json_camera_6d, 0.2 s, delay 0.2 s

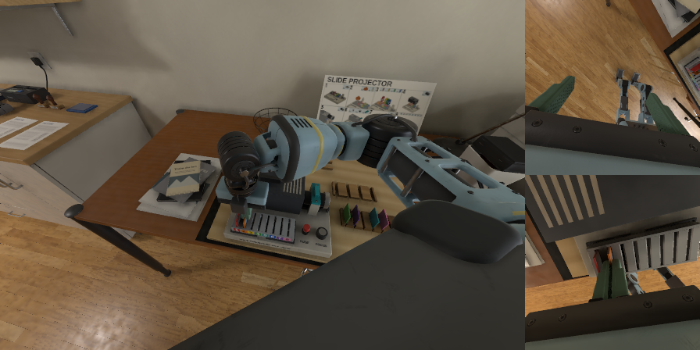R -45 106 475, 0 67 74, 98 14 -13, 2. L -396 37 128, 0 68 74, 91 -30 28, 110. Base. Head -24 47. Camera 521, 0 -68 -73
{"right": {"position": [-0.045, 0.106, 0.475], "rotation": [0.192, -0.727, 0.659, 0.981, 0.144, -0.127], "gripper": 0.002}, "left": {"position": [-0.396, 0.037, 0.128], "rotation": [-0.412, -0.670, 0.617, 0.911, -0.303, 0.279], "gripper": 0.110}, "base": [0.000, 0.000, 0.000], "head": [-0.423, 0.824]}

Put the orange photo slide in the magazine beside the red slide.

{"right": {"position": [-0.045, 0.108, 0.478], "rotation": [0.191, -0.728, 0.658, 0.981, 0.143, -0.127], "gripper": 0.012}, "left": {"position": [-0.396, 0.037, 0.129], "rotation": [-0.412, -0.670, 0.618, 0.911, -0.303, 0.279], "gripper": 0.110}, "base": [0.000, 0.000, 0.000], "head": [-0.423, 0.824]}
